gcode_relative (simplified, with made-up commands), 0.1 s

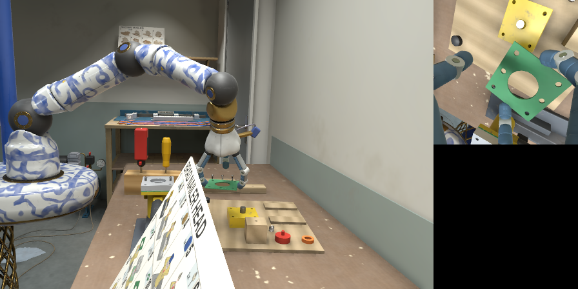R 593 -177 149, 11 38 -92, -25 -88 -40, 88, tips 0 -51 146, 45 26 147, -46 25 146. Base. Camera 442 -1067 400, 14 97 -18, 99 -14 3

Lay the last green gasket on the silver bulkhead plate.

G91 G1 X-10.5 Y0.1 Z3.4 A0.0 B0.2 C7.0 S73.1
